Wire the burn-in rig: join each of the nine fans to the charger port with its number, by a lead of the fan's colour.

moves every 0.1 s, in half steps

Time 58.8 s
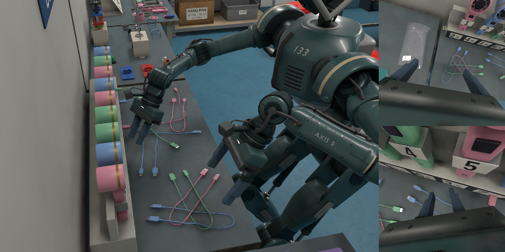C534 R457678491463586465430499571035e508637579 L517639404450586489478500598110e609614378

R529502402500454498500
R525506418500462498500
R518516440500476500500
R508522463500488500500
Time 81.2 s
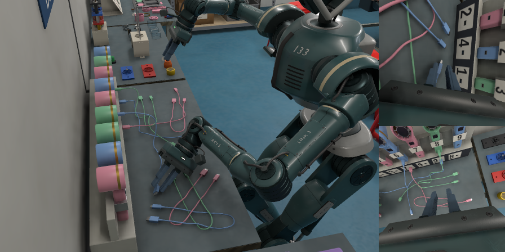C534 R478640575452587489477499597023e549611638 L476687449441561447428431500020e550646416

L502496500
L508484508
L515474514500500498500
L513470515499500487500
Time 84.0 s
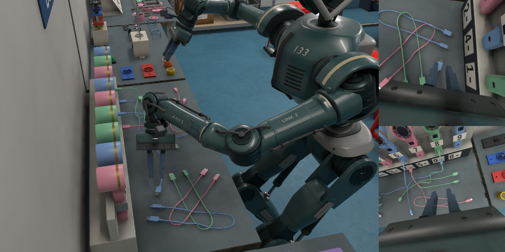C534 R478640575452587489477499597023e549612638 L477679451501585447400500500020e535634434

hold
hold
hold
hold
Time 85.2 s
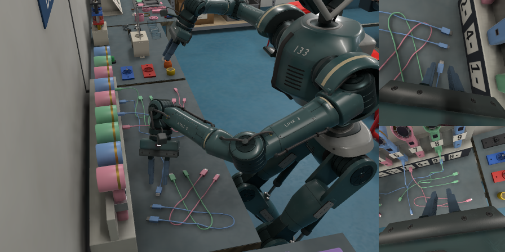C534 R478640574452587489477499597023e549612638 L478684450495585448401501511030e537637430

L503532497
L500530500
L500526502
L500516502
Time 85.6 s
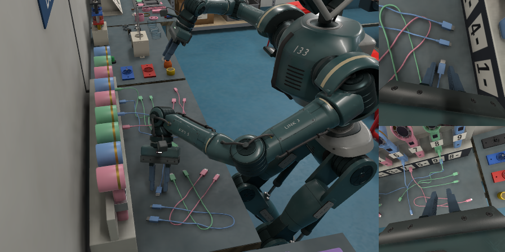C534 R478640575452587489477499597023e549612638 L478690450494585448401501512030e538639430

hold
hold
L500502498500500498470
hold
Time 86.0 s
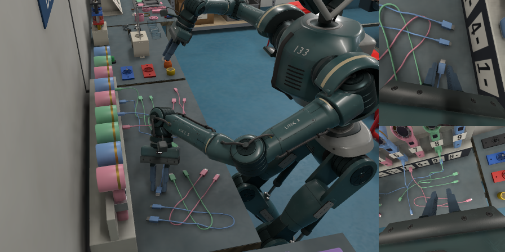C534 R478640575452587489477499597023e549612638 L477690450494585448401501512020e538640430

hold
L502502498500500500500
hold
hold
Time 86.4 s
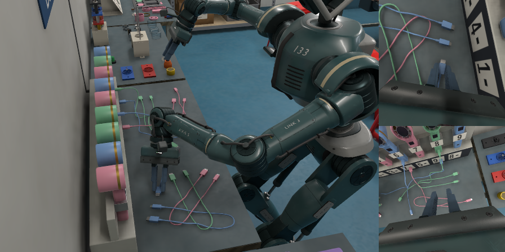C534 R478640575452587489477499597023e549612638 L478690449494585448401501512016e538640430

L501484504500508500500e498488491
L499468512500516500500e497480487
L490460524500530500500
L484468535500540500500
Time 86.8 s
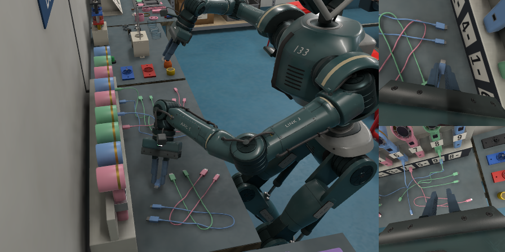C534 R478640574452587489477499597023e549611638 L477684453486585449404501527016e538637428

L478480542500550500500
L475490546500554500500
L472498549500558500500
L471500553502558500500e497488497
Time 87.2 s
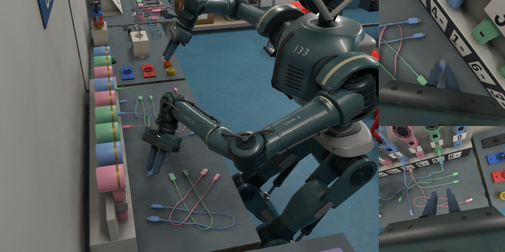C534 R478640575452587489477499597023e549611638 L471683463468585458422501562016e537635428

L471500555502558500500
L471498555500558500500
L473500553500558500500
L475500548500556500500
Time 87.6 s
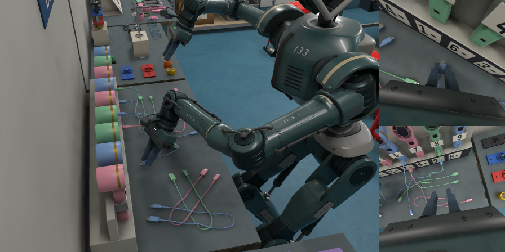C534 R478640575452587489477499597023e549612638 L465683474455585475454502589016e536633428

L477500538502548500500
L475498529502538500500
L469498518500524500500
L465500508500514502500e491488512
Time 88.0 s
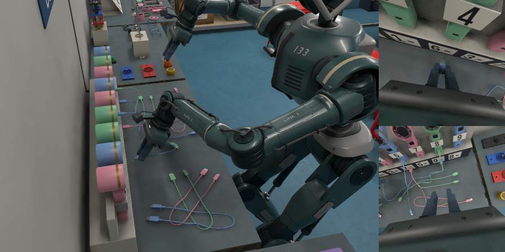C534 R478640575452587489477499597023e549612638 L460682479450586486476502597016e536632429

L477500503
hold
L500500500500500500500
hold
L498500498
L493500496
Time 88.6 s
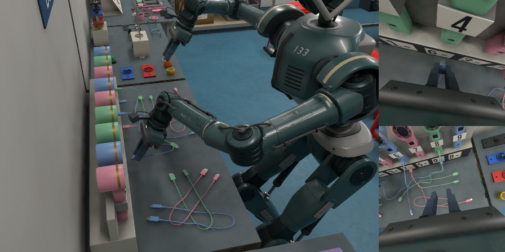C534 R478640575452587489477499597023e549612638 L458683479449585487478502598016e535631430

L484502496
L482502496
L484502496
L484500496
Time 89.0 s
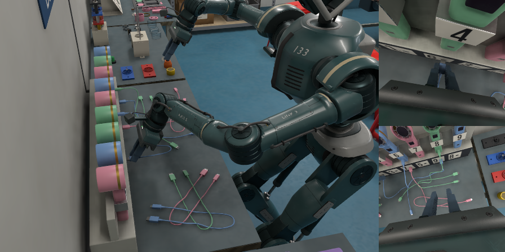C534 R478640575452587489477499597023e549612638 L454683478450585487478502597016e534631431

L481500496
L475500494
L471500493
L473502492
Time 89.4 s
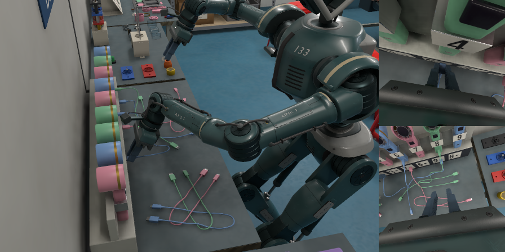C534 R478640574451587489477499597023e549612638 L452683478451586487478502597016e534630434

hold
L491500496
L502500498
L504500501
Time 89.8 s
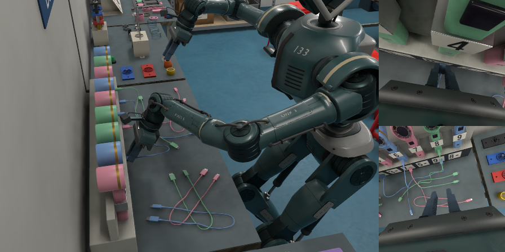C534 R478640575452587489477499597023e549612638 L452683478450586487478502598016e534631433

hold
L502500500
hold
L502500500500500498512
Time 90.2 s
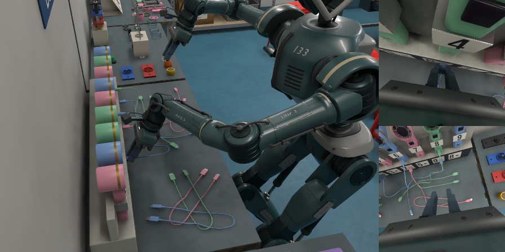C534 R478640575452587489477499597023e549612638 L452683478449585487478501598017e534631432

hold
hold
hold
L502498500
L512486503500506500500
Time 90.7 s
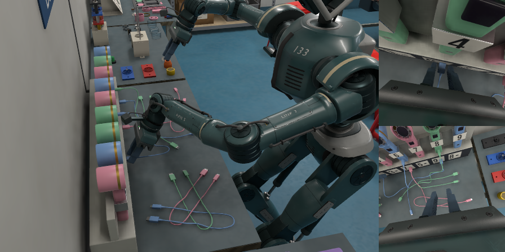C534 R478640575452587489477499597023e549612638 L453683478450586487478502598028e534631433

L524472503500514500500
L536468496500528500503
L544476487500540500500e526486430
L541488483500550500500
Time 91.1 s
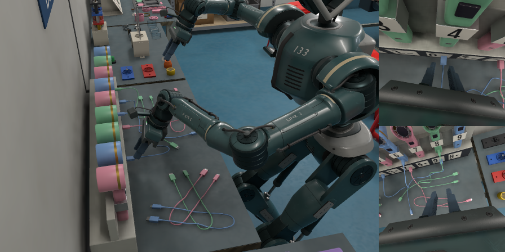C534 R478640575452587489477499597023e549612638 L459677477449586497496502600031e537629423

L534494485500554500500
L534498485500556500500
L537500484500558500500
L539502480500558498500
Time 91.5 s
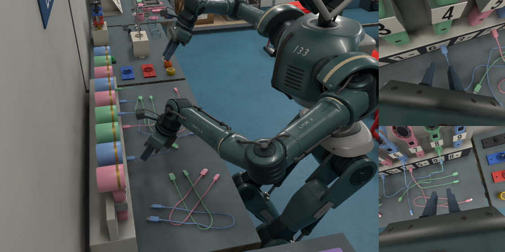C534 R478640575452587489477499597023e549612638 L467677474451586517536502593031e545628410

L539500480500558498500
L541500481500558500500
L542500479500558500500e531488464
L542500479500558500500e527492471
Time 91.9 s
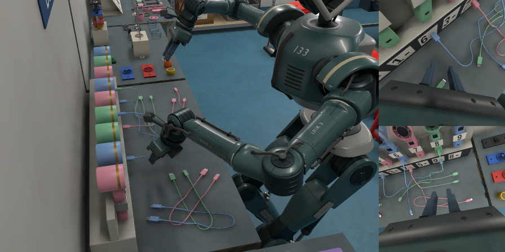C534 R478640575452587489477499597023e549612638 L476677470464586535570501571031e552627401

L539500480500556500500e521500480
L537504482500552500500e518504486
L533508483500544500500
L531516482500530500500
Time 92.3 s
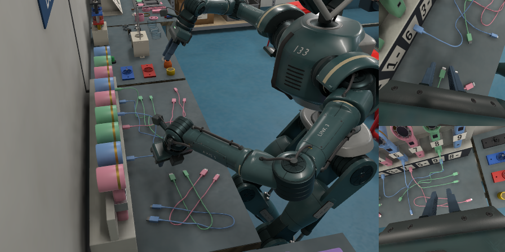C534 R478640575452587489477499597023e549611638 L483677466479586546591500541031e557627397

L526522485498516500500
L514516491498506500500
hold
hold
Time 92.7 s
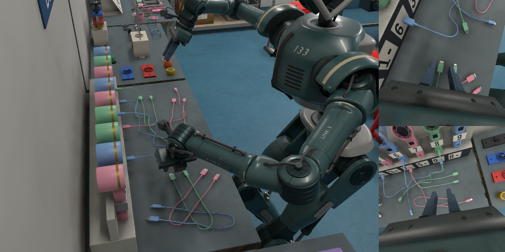C534 R478640575452587489477499597023e549611638 L487680464482587547594500534031e559628396

L500500500
L500502500
L500514500
L500528500500502500500
L500536500
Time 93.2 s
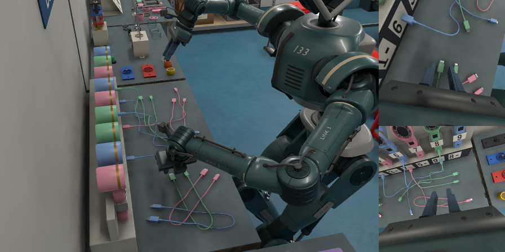C534 R478640575452587489477499597023e549611638 L487683464483587547594500534031e559629396

L500534500
L500534498
L500530500
L500520500500502500500
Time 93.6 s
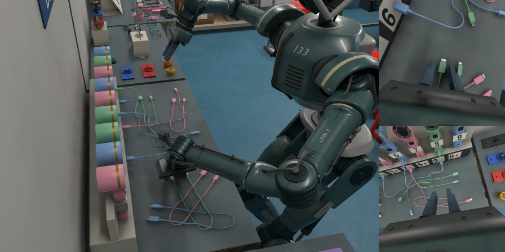C534 R478640575452587489477499597023e549611638 L487690464483587547594500534031e559633397

hold
hold
L500502500500500500469
hold
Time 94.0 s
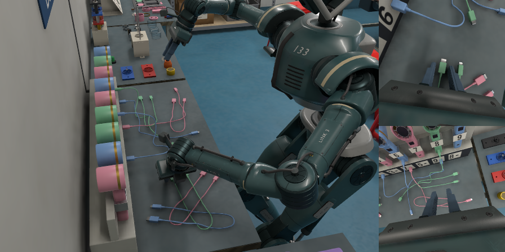C534 R478640575452587489477499597023e549611638 L487691464483586547594501533027e559633398

L502502500
hold
hold
hold
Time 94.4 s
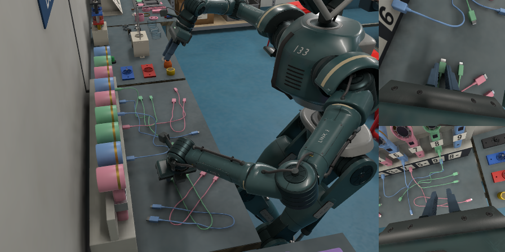C534 R478640575452587489477499597023e549611638 L487691464483586547594501533016e559633398

L503484497500490498500
L502468490500478498500
L493460478500466500500
L485468468500456500500e519478478
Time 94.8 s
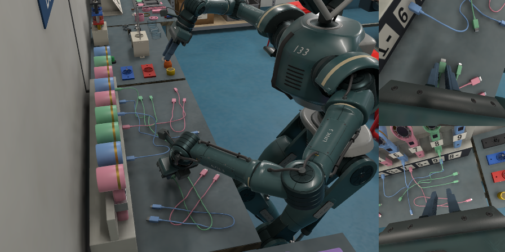C534 R478640575452587489477499597023e549611638 L486685461475587544587500549016e561631395

L479480465500448500500e517480481
L481490467500444500500
L479496466500442500500
L477498464500442500500
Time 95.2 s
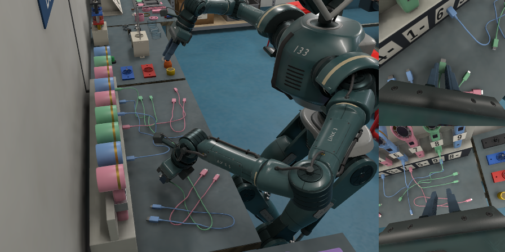C534 R478640575452587489477499597023e549612638 L482683454460586530561500579016e564628392

L476500460500442500500
L477500458500442500500
L478500460500442500500
L480500463500442500500
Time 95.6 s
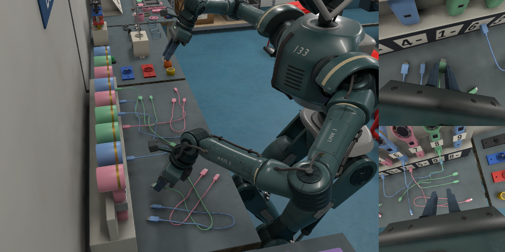C534 R478640575452587489477499597023e549612638 L477683445451586511524501597016e564629392

L481502465500442500500
L481502467500444500500e480502514
L480500469498454500500
L480498473498466500500
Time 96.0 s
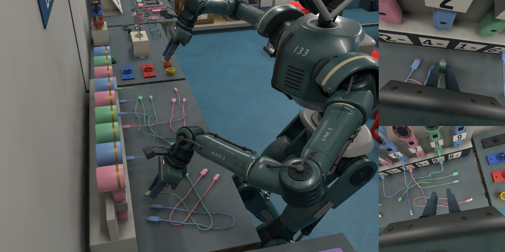C534 R478640575452587489477499597023e549612638 L473683438450586492488502599016e560630395

L474500478500476500500
L469500485500484500500
L478500491
hold
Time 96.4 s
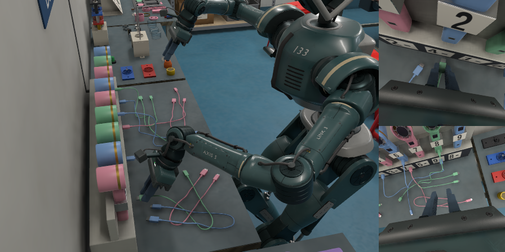C534 R478640575452587489477499597023e549612638 L468683435451586487478502597016e556630398

hold
hold
L492500498500500502500
L484500496
L482500496
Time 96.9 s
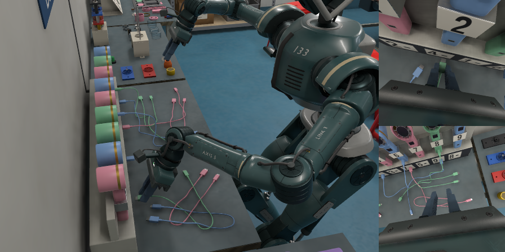C534 R478640574452587489477499597023e549612638 L467683435450586487478502598016e556630399

L484500498
L484500498
L481500496
L477500495
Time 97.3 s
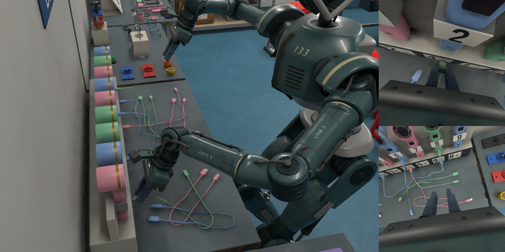C534 R478640575451587489477499597023e549612638 L464683434451586487478502598016e554630401

L473500494
L477500495
L482500496
L492500498501500506500
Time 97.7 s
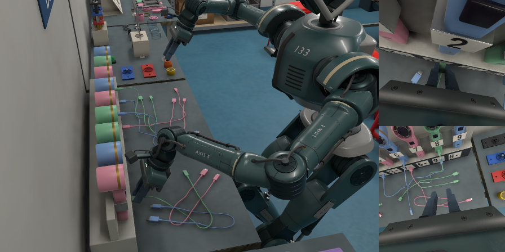C534 R478640575451587489477499597023e549612638 L463683434452587487478502598016e553630402

L502500500
L504500501
L504500501
hold
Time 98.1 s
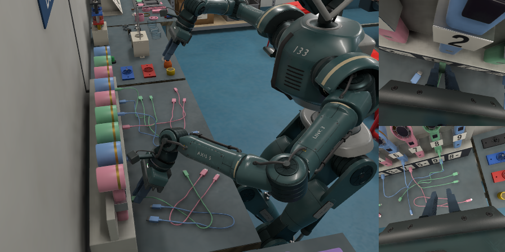C534 R478640575452587489477499597023e549612638 L463683434449585487478501598016e554631401

hold
L504500501500500500512
hold
hold
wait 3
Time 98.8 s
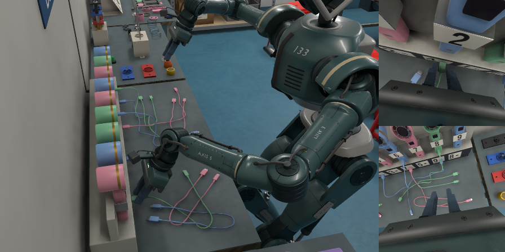C534 R478640575452587489477499597023e549612638 L464683434449585487478501598028e555631400

L500500500
hold
L506492501500504500500
L519478506500510500500
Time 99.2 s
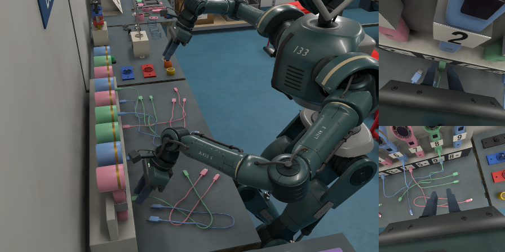C534 R478640575452587489477499597023e549612638 L465682435449585488480501598028e555631400

L532472513500520500507
L538478523500534500500e527480471
L538488529500546498500
L539496534500556498500
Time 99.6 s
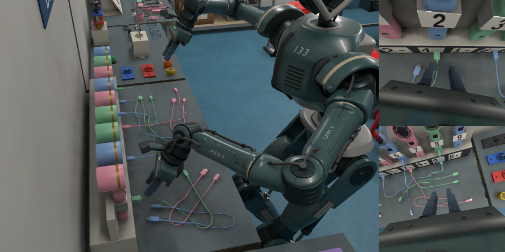C534 R478640575452587489477499597023e549612638 L472678440449586502506501600035e560627394

L541500536500560500500
L543502537500560500500
L546504539500560500500
L546504539500560500500
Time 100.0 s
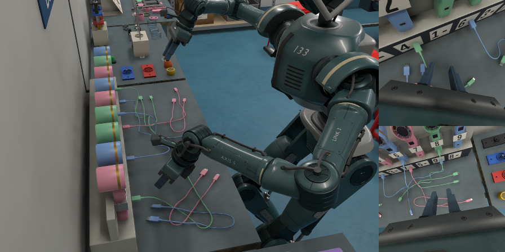C534 R478640575452587489477499597023e549612638 L482679448454586523547501588035e566626390

L547504537500560498500
L547504537500562498500
L547504537500562500500
L547504537500562500500
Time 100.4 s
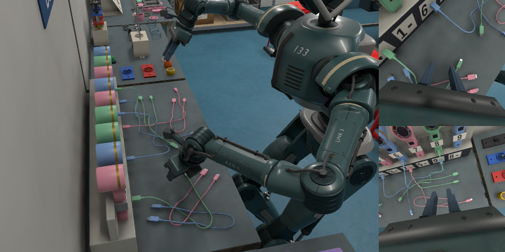C534 R478640575452587489477499597023e549612638 L491679455469586541580500559035e569627389

L549502538500560500500e493500505
L549502538500560500500e488496506
L549504536500562500500
L547504535500562500500
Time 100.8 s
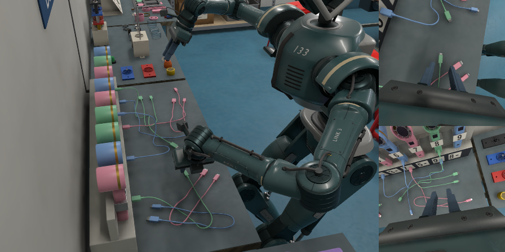C534 R478640575452587489477499597023e549612638 L501680463490586550598500520035e567627390

L546504533500558500500
L544502531500556500500
L537502525500548500500
L529502519500536500500
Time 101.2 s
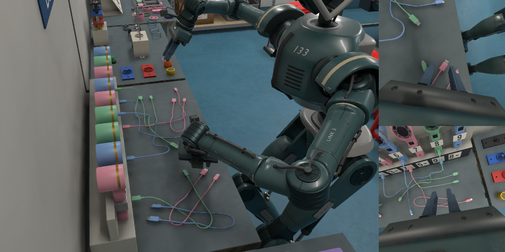C534 R478640575452587489477499597023e549612638 L510680469509586550598500483035e563629393

L518502512500522500500
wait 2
L500500500
hold
L500506500
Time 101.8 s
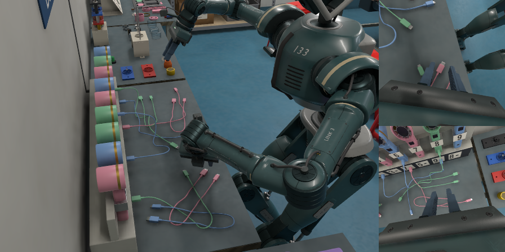C534 R478640575452587489477499597023e549612638 L512681470512586549597500476035e562629394

L500520500
L500532500500498500500
L500536500500496500500
L498534500
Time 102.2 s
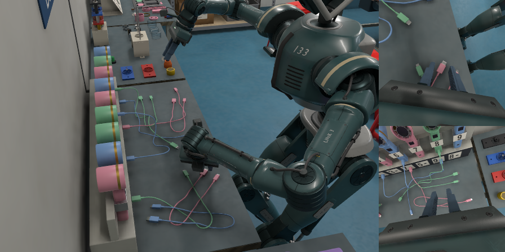C534 R478640575452587489477499597023e549612638 L511686470512586549597500478035e562631394

L500532500500498500500
L500524500
L500512500
hold
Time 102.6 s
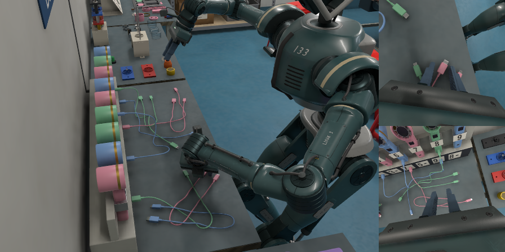C534 R478640575452587489477499597023e549612638 L511691470511586550598500478035e563634395

L500502500500500500465
Le498492498
hold
hold
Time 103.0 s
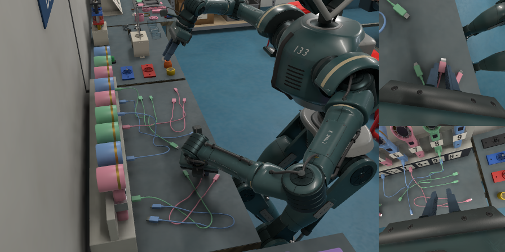C534 R478640575452587489477499597023e549612638 L511691470511586550598500478017e562632395

hold
hold
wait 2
L499482496498490500500
L494464490498476500500
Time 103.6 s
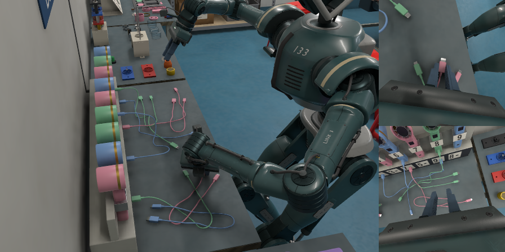C534 R478640575452587489477499597023e549612638 L511689469509586549599500483016e563632394

L476458488500462500500
L464470488500452500500
L457482490500444500500
L455492492500440500500
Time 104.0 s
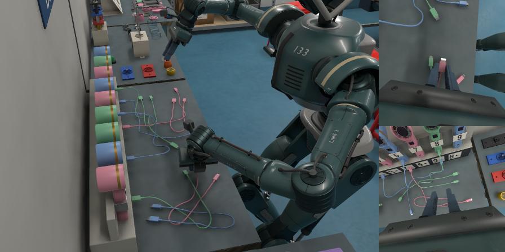C534 R478640575452587489477499597023e549612638 L504683467491587549598500519016e566629391

L452498493502440500500
L448500492502438500500
L449500490500438500500
L449500490500438500500
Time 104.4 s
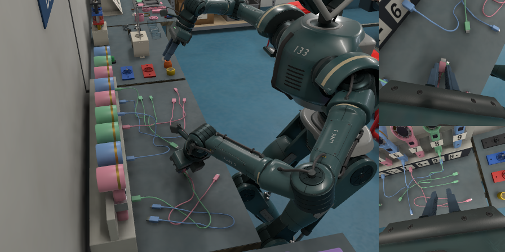C534 R478640575452587489477499597023e549612638 L493683465470586541581500559016e565629392

L449500490500438502500e481498512
L449500488500438500500
L449498488500438500500
L452500487500438500500
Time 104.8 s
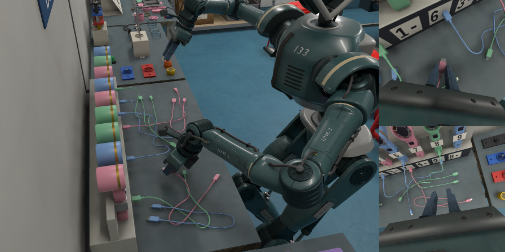C534 R478640575452587489477499597023e549612638 L483683463455586524548501588016e560630395

L454502487500438500500
L454500485500438500500
L456500486500438500500
L462500487500440500500
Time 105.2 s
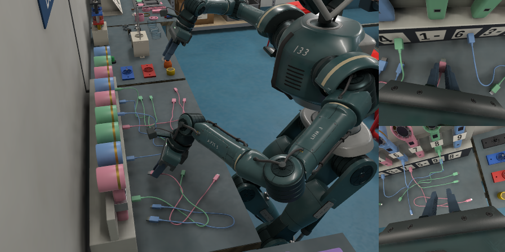C534 R478640575452587489477499597023e549612638 L473683460449586502506501600016e553633403

L466500488500450500500
L465500490500460500500
L463500490500474500500
L463500492500484502500
